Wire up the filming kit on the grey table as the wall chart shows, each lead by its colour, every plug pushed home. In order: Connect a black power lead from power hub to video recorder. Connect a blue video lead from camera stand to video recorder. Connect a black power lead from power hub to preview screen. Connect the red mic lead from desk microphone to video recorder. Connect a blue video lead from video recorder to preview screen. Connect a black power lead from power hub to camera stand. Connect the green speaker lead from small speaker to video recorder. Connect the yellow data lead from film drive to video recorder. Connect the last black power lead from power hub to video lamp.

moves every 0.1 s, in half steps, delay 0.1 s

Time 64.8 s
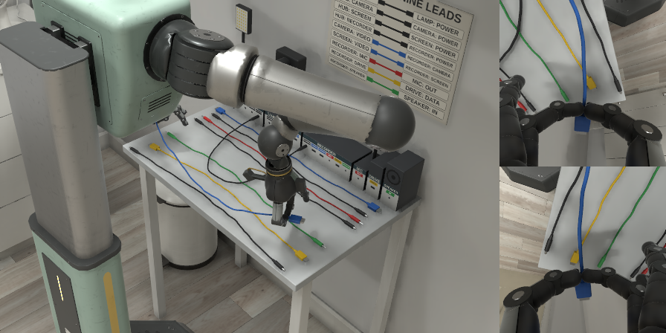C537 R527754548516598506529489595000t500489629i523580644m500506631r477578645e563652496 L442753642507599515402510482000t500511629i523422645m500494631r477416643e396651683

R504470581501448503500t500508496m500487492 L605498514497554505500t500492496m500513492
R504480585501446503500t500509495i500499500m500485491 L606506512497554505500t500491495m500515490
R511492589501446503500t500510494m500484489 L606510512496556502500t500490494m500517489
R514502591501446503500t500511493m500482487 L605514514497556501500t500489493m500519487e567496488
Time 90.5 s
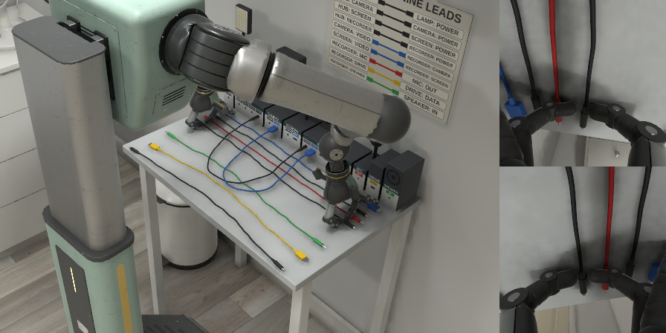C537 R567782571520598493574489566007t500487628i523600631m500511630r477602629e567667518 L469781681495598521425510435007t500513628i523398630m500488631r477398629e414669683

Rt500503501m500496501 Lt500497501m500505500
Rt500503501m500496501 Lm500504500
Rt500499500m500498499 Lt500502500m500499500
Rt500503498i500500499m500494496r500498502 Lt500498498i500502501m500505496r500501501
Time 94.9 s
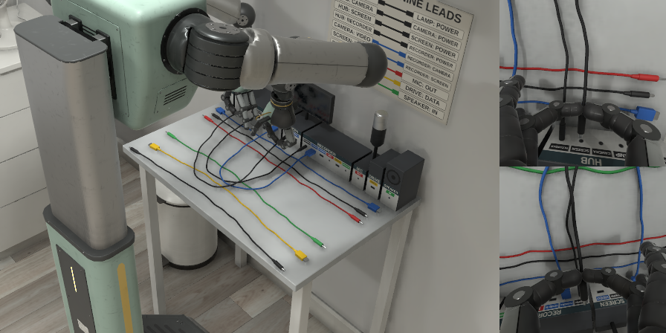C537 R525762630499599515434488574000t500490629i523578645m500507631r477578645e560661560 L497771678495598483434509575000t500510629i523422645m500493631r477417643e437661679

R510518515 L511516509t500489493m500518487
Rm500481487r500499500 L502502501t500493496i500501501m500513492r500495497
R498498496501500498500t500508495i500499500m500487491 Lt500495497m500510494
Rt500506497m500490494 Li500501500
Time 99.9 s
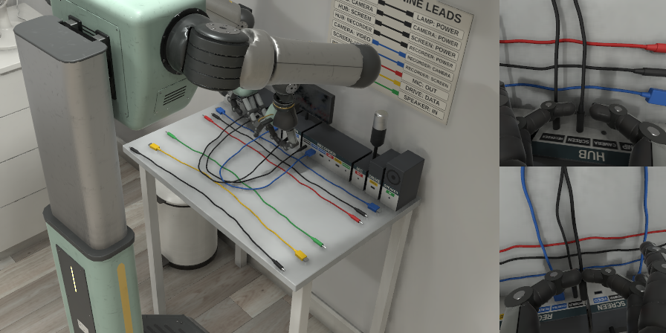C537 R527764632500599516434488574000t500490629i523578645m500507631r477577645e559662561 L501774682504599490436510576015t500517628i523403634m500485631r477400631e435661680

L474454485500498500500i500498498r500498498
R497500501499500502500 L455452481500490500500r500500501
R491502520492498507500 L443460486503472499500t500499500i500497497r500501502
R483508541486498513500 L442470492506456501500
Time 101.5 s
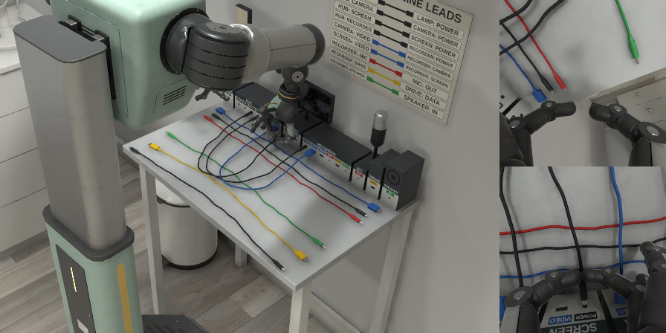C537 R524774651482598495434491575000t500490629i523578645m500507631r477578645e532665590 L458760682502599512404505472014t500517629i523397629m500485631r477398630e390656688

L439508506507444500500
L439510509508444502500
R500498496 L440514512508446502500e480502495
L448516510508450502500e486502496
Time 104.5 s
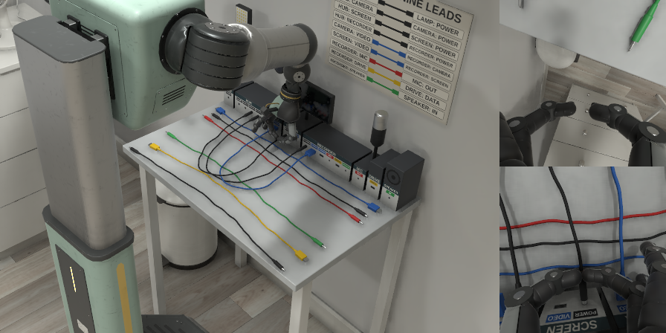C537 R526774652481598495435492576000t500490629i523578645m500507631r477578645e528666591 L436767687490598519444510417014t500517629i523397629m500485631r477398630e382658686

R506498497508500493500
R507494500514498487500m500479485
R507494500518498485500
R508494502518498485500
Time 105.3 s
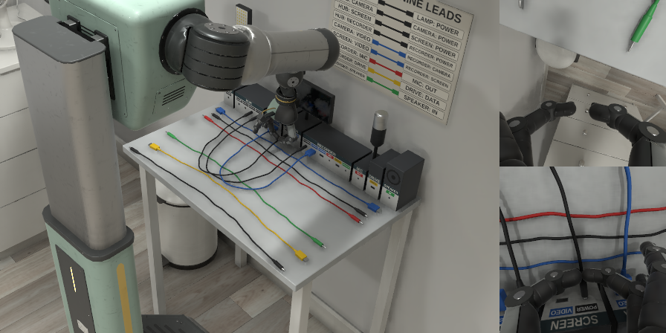C537 R527774652493599507433490573000t500490630i523578645m500507632r477578645e540664584 L436766687490598519444510417014t500517629i523397629m500485631r477398630e382658686

R524492518
R522494515
R524494514
R523494513
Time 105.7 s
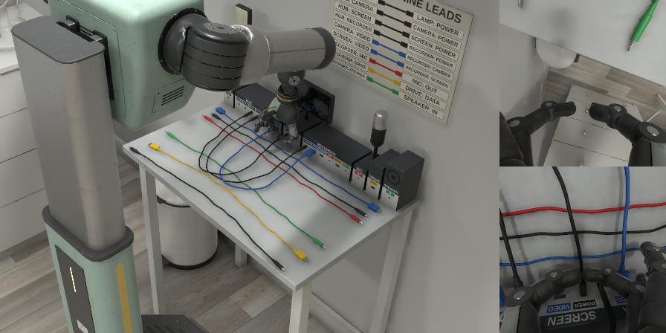C537 R528774653492599507432490573000t500490630i523578645m500507632r477578645e538665585 L436766687490598519444510417014t500517629i523397629m500485631r477398630e382658686

R515494506
R507496500 L503500499
R500498496
R497498494
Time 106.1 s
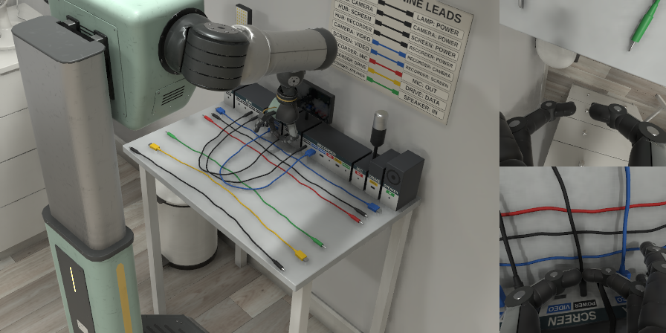C537 R528774653493599508433490573000t500490630i523578645m500507632r477578645e540665584 L437767688490598519444510417014t500517629i523397629m500485631r477398630e382658686

R497498494
Rt500513491m500480485r500499500
Rt500509494i500499500m500486490
Rt500508495m500488492
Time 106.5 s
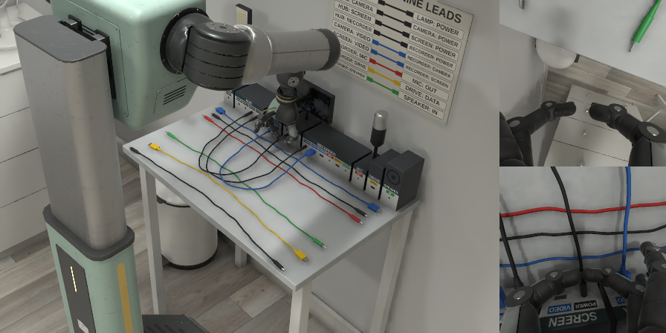C537 R528774653494599508433490573000t500490630i523577645m500507632r477577645e540665583 L437767687490598519444510417014t500517629i523397629m500485631r477398630e382658686

hold
Rt500505496i500507497m500492494r500507497
Rt500499498i500514493m500501497r500514493
Rt500494499i500519489m500507498r500519489
Rt500493500i500514491m500508499r500514491
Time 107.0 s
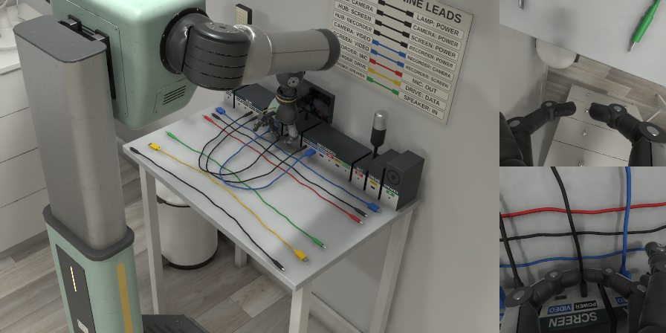C537 R527775653493599508433490573002t500489629i523588640m500508630r477589640e540665583 L436767687490598519444510417014t500517629i523397629m500485631r477398630e382658686

Rt500494500i500513491m500508500r500512491
Rt500497500i500510492m500504500r500509493
Rm500501500
R499496497i500503497
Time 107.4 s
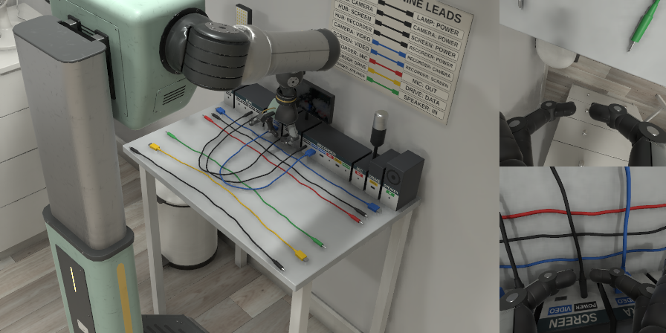C537 R527774653493599508433490573014t500483629i523602630m500515630r477602630e540665583 L436767687490598519444510417014t500517629i523397629m500485631r477398630e382658686

R497480494
R493464489
R487454474500504500500
R485452457499510497500
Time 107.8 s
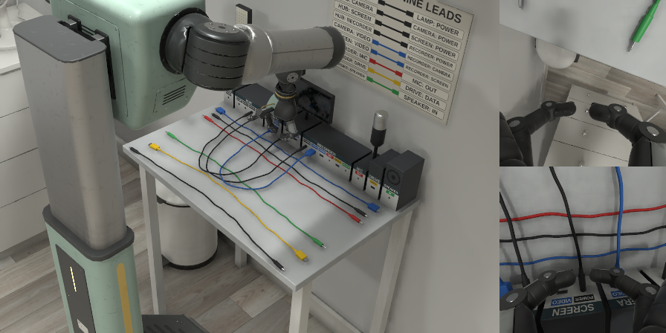C537 R526769651494599508433490574015t500483629i523602629m500515630r477603629e543662582 L436767687490598519444510417014t500517629i523397629m500485631r477398630e382658686

R492456442500526496500
R501466434501544494500
R510476427500552493500e538494455
R515486426500552493500
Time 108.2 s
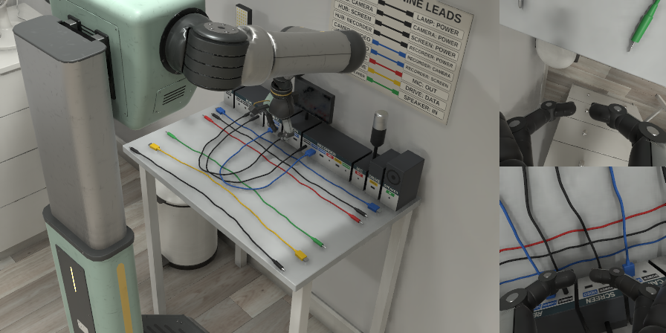C537 R525761637501600510457492590015t500483629i523602629m500515630r477603629e555659570 L437767687490598519444510417014t500517629i523397629m500485631r477398630e382658686

R521492427500552493500
R523498428500552493500
R525502429500552493500
R527506428500554493500e517506462
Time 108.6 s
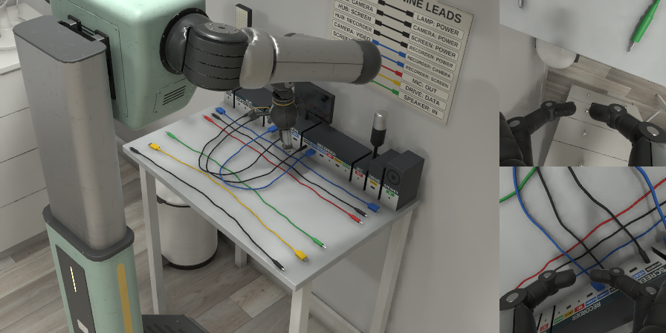C537 R530760621510599508495493600015t500483629i523602629m500515630r477603629e560661559 L436767687490598519444510417014t500517629i523397629m500485631r477398630e382658686

R528508431500552493500e516492472
R528510431501552491500e515492474
R529514434501552491500e511504472
R531518435500550493500e508512470
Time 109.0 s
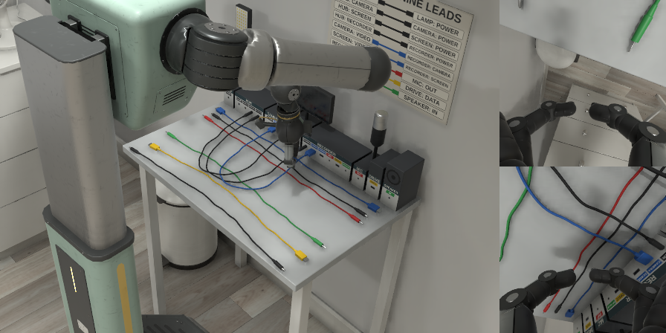C537 R537763607518598503533491594015t500483629i523602629m500515630r477603629e564660552 L436767687490598519444510417014t500517629i523397629m500485631r477398630e382658686

R526522446499544495500e504514477
R516522463500534496500
R509514480500518496500
hold
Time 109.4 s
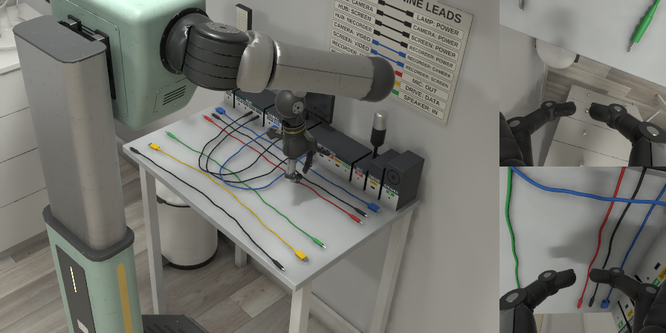C537 R541767598521598498555490583015t500483629i523602629m500515630r477603629e564663548 L437767687490598519444510417014t500517629i523397629m500485631r477398630e382658686

R498498499500500500500
hold
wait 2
R501500498
R500500500
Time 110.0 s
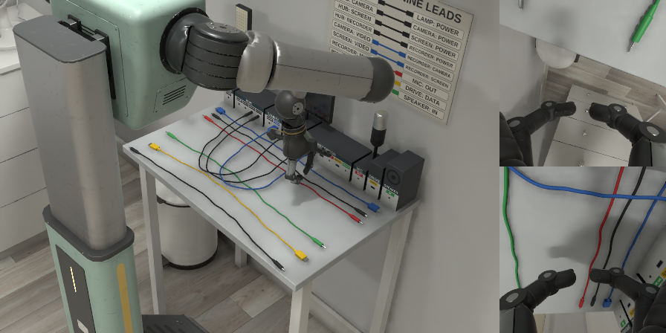C537 R541767598521598498556490582015t500483629i523602629m500515630r477603629e564663548 L437767687490598519444510417014t500517629i523397629m500485631r477398630e382658686

hold
hold
hold
B500500495
B501499482
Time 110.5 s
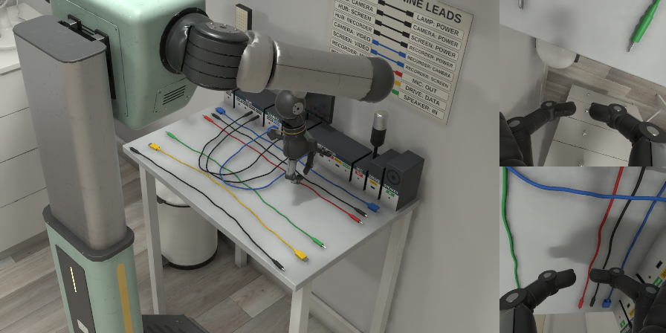C537 R541767599521598498556490582015t500483629i523602629m500515630r477603629e564663548 L437767687490598519444510418014t500517629i523397629m500485631r477398630e382658686

B502498464
B503497450
B503497443
B503497444
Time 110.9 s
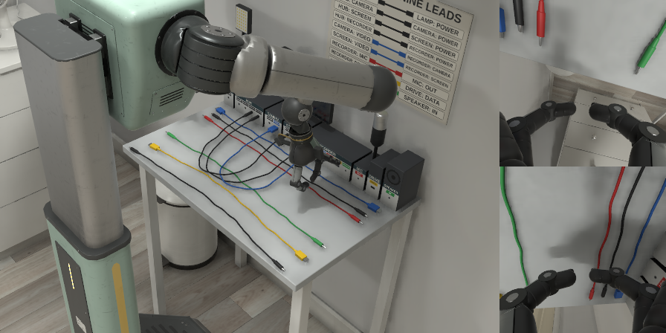C537 R546767588521598495563490577015t500483629i523602629m500515630r477603629e564663535 L451767686492598520437510423014t500517629i523397629m500485631r477398630e396658690

B503498452
B502499468
B501499485
hold
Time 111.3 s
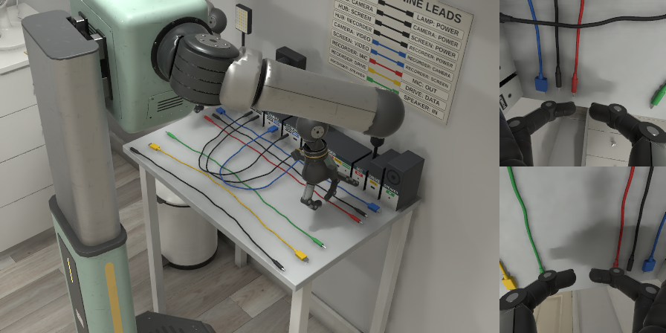C537 R553767571520598493574490567015t500483629i523602629m500515630r477603629e563663517 L472766682494598521426510433014t500517629i523397629m500485631r477398630e418658693

hold
hold
hold
hold
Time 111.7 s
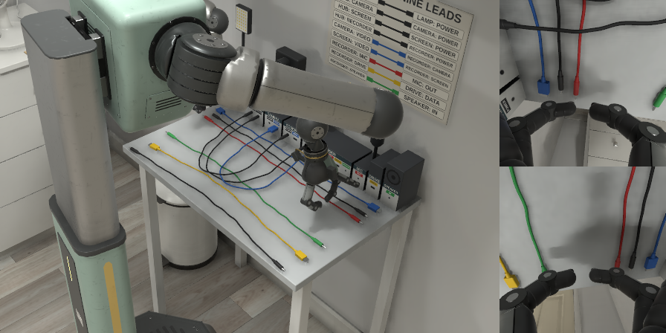C537 R552767571520598493574490566015t500483629i523602629m500515630r477603629e563663516 L472767682495598521426510433014t500517629i523397629m500485631r477398630e419658693

R516498501 L497496497
R534498504 L493496496
R552498506
R564498510
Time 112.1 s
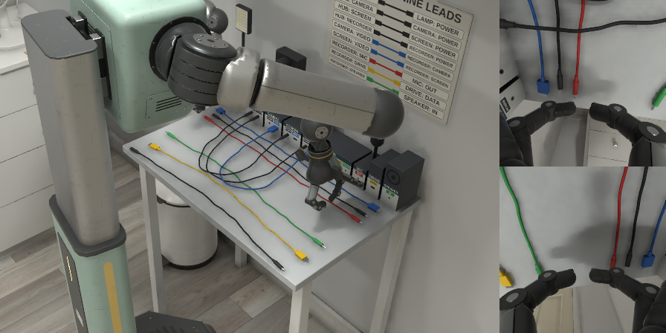C537 R558767571520598492574490567015t500483629i523602629m500515630r477603629e563662515 L472766681495598521426510433014t500517629i523397629m500485631r477398630e418658693

R558498508
R543498504
R523498500
hold
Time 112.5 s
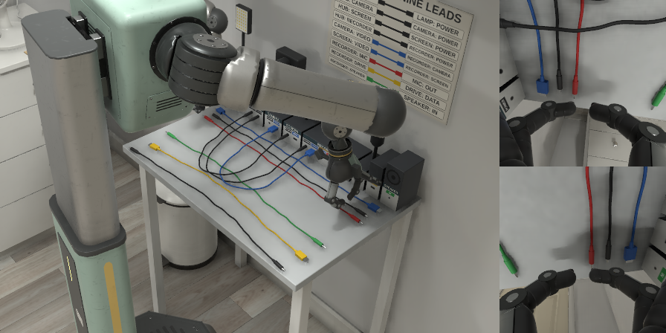C537 R569767573520598492574490566015t500483629i523602629m500515630r477603629e563661515 L472766682494598521426510433014t500517629i523397629m500485631r477398630e418658693

hold
hold
R502516501t500497500m500504500 L504514501t500504501m500497500
R505534504500502500500t500493500m500507500 L510532503500502500500t500507501m500493500
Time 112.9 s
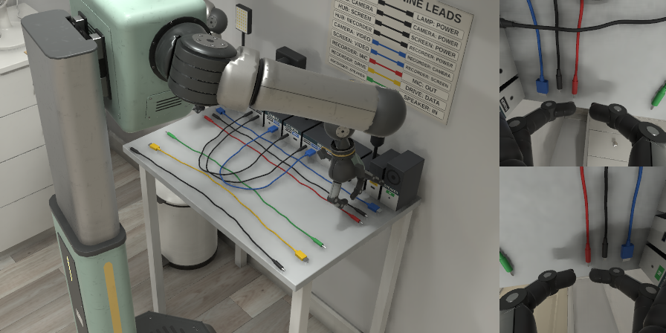C537 R569767573520598493574490566015t500483629i523602629m500515630r477603629e563662515 L472767682495598521426510433014t500517629i523397629m500485631r477398630e419658693

R507548504500506500500e492520523 L510548503t500508500m500492500
R505552504 L510554503501502498500
R501548502 L504550501
R498538499502502499500 L501538498t500502500
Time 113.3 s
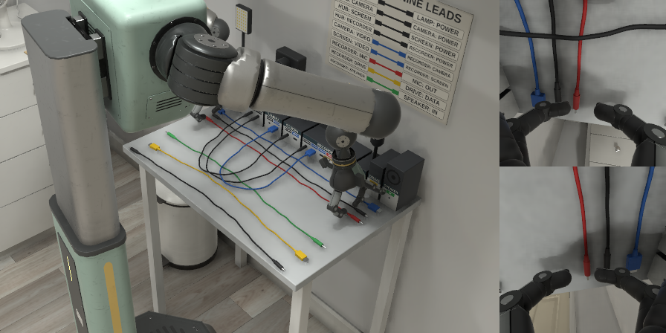C537 R571778574520598491576490564027t500477629i523602629m500522630r477603629e561667519 L474778683495598521425510434029t500524629i523397629m500477631r477398630e422664692

R499522498 L499520498
hold
L499502498
Rt500499502 Lt500502502
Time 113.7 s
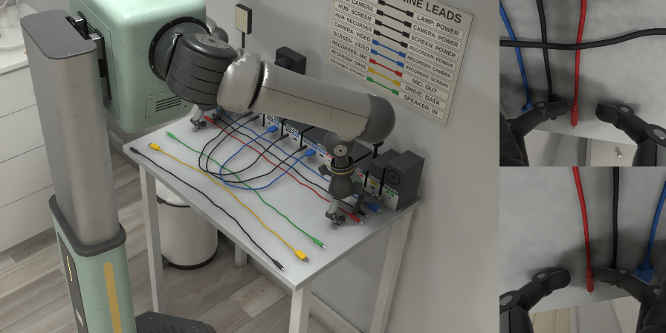C537 R571782574520598492576489564027t500477628i523602629m500522630r477603629e560669520 L474781683495598521425510434030t500524628i523397629m500477631r477398630e423665691

hold
hold
Rt500498503 Lt500503503
hold
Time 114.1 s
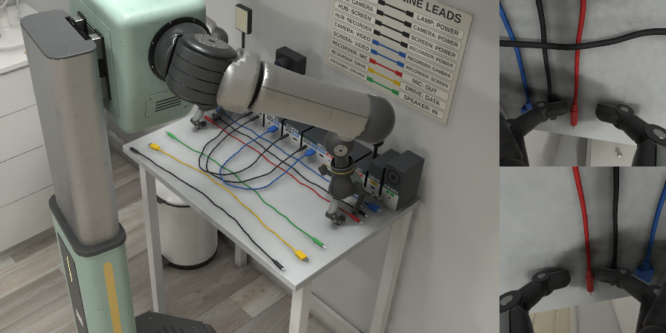C537 R571782574520598492576490564027t500477628i523602629m500522630r477603629e560669520 L474781683495598521425510434030t500524628i523397629m500477631r477398630e423665691

hold
Rt500498503 Lt500504503
R500502500 L499502498502500501500
R498500499t500498503 Lt500504503
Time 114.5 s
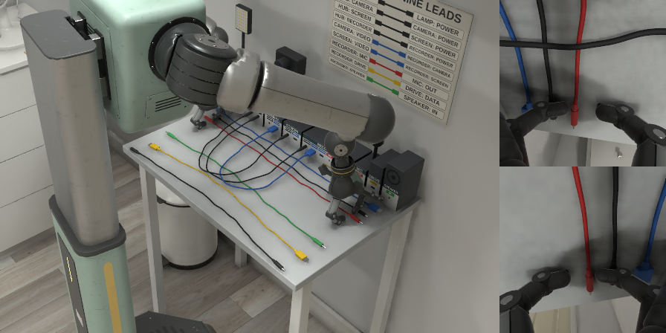C537 R571781574520598492576490564028t500477628i523602629m500522630r477603629e560668520 L474781683495598521425510434030t500524628i523397629m500477631r477398630e423665691

R498500501t500498503
R498504501 Lt500504503
hold
R498506499t500502500m500497500 Lt500499502m500503500
Rt500505500m500495500 Lt500496501m500505500
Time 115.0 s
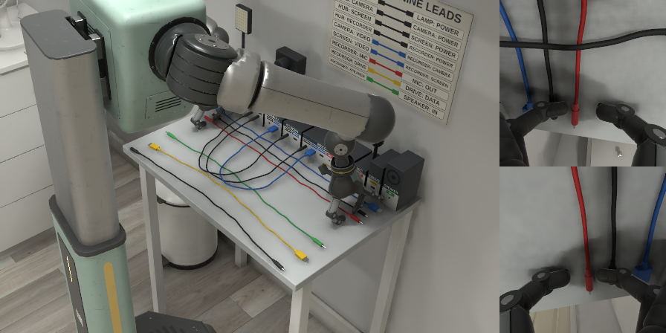C537 R571781575520598492576490564028t500476629i523602629m500522630r477603629e560668520 L474781683495598521425510435030t500525628i523397629m500477631r477398630e423665691

Lm500505500
Rm500495500 Lm500505500
Rt500502501m500495500 Lt500498501m500505500
Rt500502501m500495500 Lt500498501m500505500
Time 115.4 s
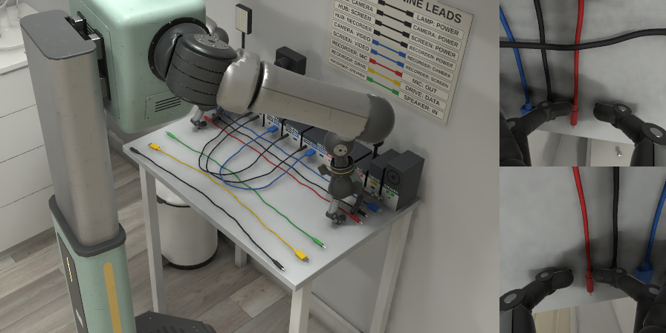C537 R571782575520598492576490564018t500481628i523602629m500516630r477603629e560669520 L474781682495598521425510435022t500521628i523397629m500482631r477398630e423665691

Rt500502501m500495500 Lt500497501m500505500
Rt500503501m500495500 L500502500t500497501m500505500
R498502499500500500500t500503501m500495500 Lt500497501m500500499
Rt500503501m500496501 Lt500497501m500499500
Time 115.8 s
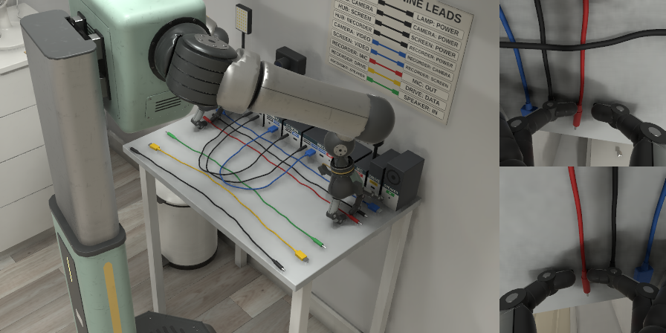C537 R571782575520598492576489564010t500483628i523602629m500511630r477603629e560669520 L474781682495598521425510435013t500518628i523397629m500488631r477398630e423665691

Rt500504501m500496501 Lt500496500m500498500
Rm500496500
Rt500504500m500496500 Lt500496500
R501504498t500500499m500497498 Lt500497501
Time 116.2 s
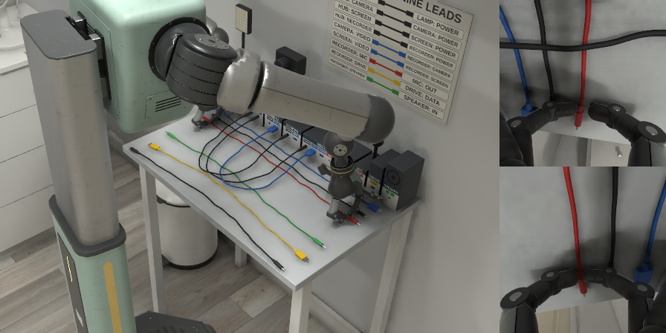C537 R570782575520598492576490564002t500487629i523602629m500507631r477603629e560669520 L474782682495598521425510435011t500514628i523397629m500486630r477398630e423666691

Rt500505497i500497503m500490494r500498502 Lt500497501
Rt500509494i500495505m500484488r500495505 Lt500497501
Rt500511493i500494505m500482487r500492506 Lt500497501
Rt500512493i500494505m500482487r500493506 Lt500497501
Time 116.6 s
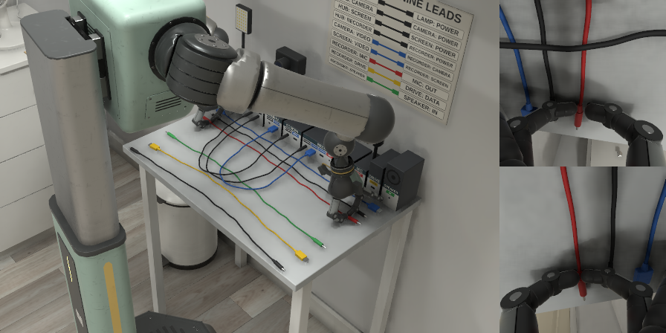C537 R571782575520598492576489564000t500487628i523600632m500505630r477600632e560669520 L474782682495598521425511435007t500511628i523397629m500486630r477398630e423666691

Ri500494505m500482487r500494505 Lt500497501
Ri500493505r500493505 Lt500497500
Lt500502500
Ri500494504 Lt500499499i500502502m500506498r500501500
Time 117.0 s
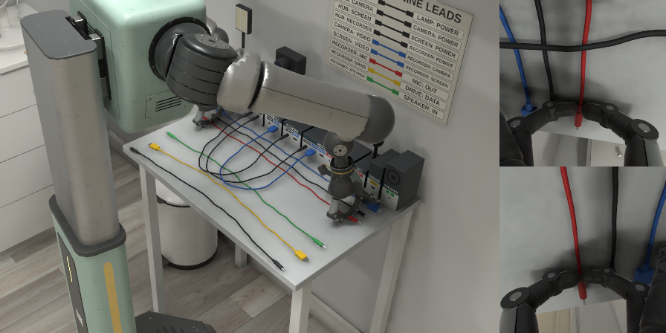C537 R571782575520598492576489564000t500488628i523593637m500505630r477593637e560669520 L474782682495598521425511435004t500507628i523397629m500486630r477398630e423666691

Ri500494504m500481487r500495503 Lt500495496i500506505m500513493r500503502
Ri500493504r500494504 Lt500490493i500506505m500518489r500506505
Li500506505m500517489r500506505
Rt500512493r500494504 Lt500489492i500506505r500505504
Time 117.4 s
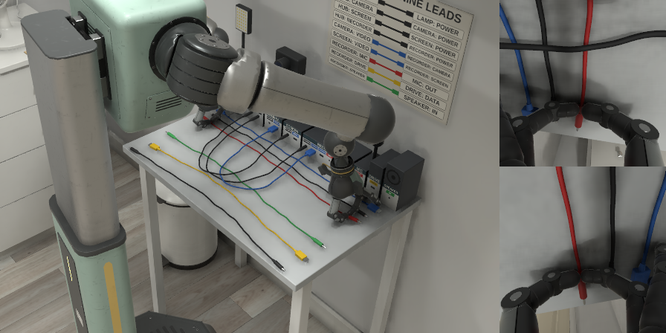C537 R571782575521598493576489564000t500488628i523590639m500505630r477590639e560669520 L474782682495598521425511435000t500508628i523402633m500489629r477405636e423666691

R497500495i500493504m500481486r500495503 L498496499t500491494i500506505m500515491r500504503
R497494495 L498492499t500490494i500507505m500517490
R497486495 L500482500t500491494i500506504m500515491r500503502
R497476495i500493504r500496502 L499472498t500494497m500510495
